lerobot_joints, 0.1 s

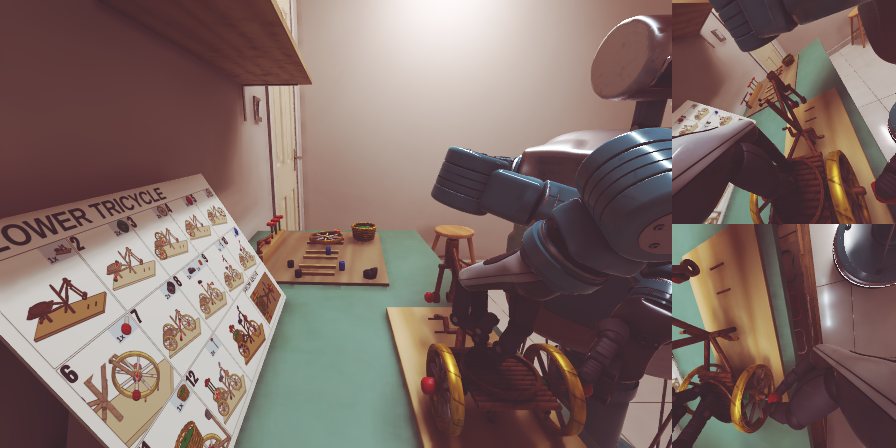R joints 114 -5 -105 108 56 -105 -60, 523 4 859, 97 -22 -10, -13 -12 -98, 6, tips 16 31 124, 16 59 125, 7 45 65. L joints 106 -2 -72 48 108 -81 -57, 584 -82 891, 0 -2 -100, 29 96 -1, 0, tips 14 -38 124, 16 -55 126, 6 -44 74. Torso joints 137. Base. Camera 923 10 1121, -69 -67 -25, -69 72 -1
{"right_j1.pos": 114.1, "right_j2.pos": -5.1, "right_j3.pos": -105.3, "right_j4.pos": 107.6, "right_j5.pos": 56.3, "right_j6.pos": -105.3, "right_j7.pos": -59.7, "right_grip.pos": 6, "right_thumb_x.pos": 15.9, "right_thumb_y.pos": 31.1, "right_thumb_z.pos": 124.2, "right_index_x.pos": 15.6, "right_index_y.pos": 59.5, "right_index_z.pos": 125.2, "right_middle_x.pos": 6.8, "right_middle_y.pos": 44.6, "right_middle_z.pos": 65.0, "left_j1.pos": 105.7, "left_j2.pos": -2.2, "left_j3.pos": -72.0, "left_j4.pos": 47.9, "left_j5.pos": 108.2, "left_j6.pos": -81.3, "left_j7.pos": -57.5, "left_grip.pos": 0, "left_thumb_x.pos": 14.4, "left_thumb_y.pos": -37.7, "left_thumb_z.pos": 124.4, "left_index_x.pos": 16.0, "left_index_y.pos": -54.9, "left_index_z.pos": 126.5, "left_middle_x.pos": 6.2, "left_middle_y.pos": -43.5, "left_middle_z.pos": 74.3, "t1.pos": 136.9, "forward.pos": 0.0, "left.pos": 0.0, "turn_left.pos": 0.0}

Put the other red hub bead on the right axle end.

{"right_j1.pos": 114.2, "right_j2.pos": -4.9, "right_j3.pos": -105.3, "right_j4.pos": 107.5, "right_j5.pos": 56.3, "right_j6.pos": -105.1, "right_j7.pos": -60.0, "right_grip.pos": 0, "right_thumb_x.pos": 16.1, "right_thumb_y.pos": 36.9, "right_thumb_z.pos": 122.2, "right_index_x.pos": 15.8, "right_index_y.pos": 54.0, "right_index_z.pos": 123.5, "right_middle_x.pos": 6.8, "right_middle_y.pos": 44.7, "right_middle_z.pos": 65.3, "left_j1.pos": 104.6, "left_j2.pos": -2.6, "left_j3.pos": -72.9, "left_j4.pos": 47.1, "left_j5.pos": 107.5, "left_j6.pos": -80.9, "left_j7.pos": -58.4, "left_grip.pos": 4, "left_thumb_x.pos": 12.0, "left_thumb_y.pos": -35.7, "left_thumb_z.pos": 124.8, "left_index_x.pos": 15.0, "left_index_y.pos": -65.7, "left_index_z.pos": 126.5, "left_middle_x.pos": 6.2, "left_middle_y.pos": -43.6, "left_middle_z.pos": 73.6, "t1.pos": 135.9, "forward.pos": 0.0, "left.pos": 0.0, "turn_left.pos": 0.0}
